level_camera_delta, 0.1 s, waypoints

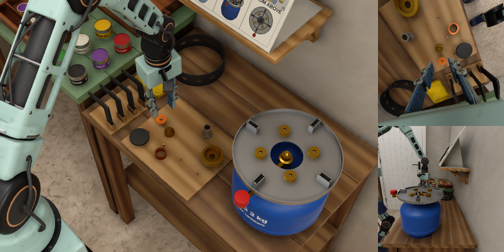R -90 1116 838, 0 100 -1, -84 -1 -55, 42. Camera 1214, -2 82 57, 100 2 0

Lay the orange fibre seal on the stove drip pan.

R490526510501497500500
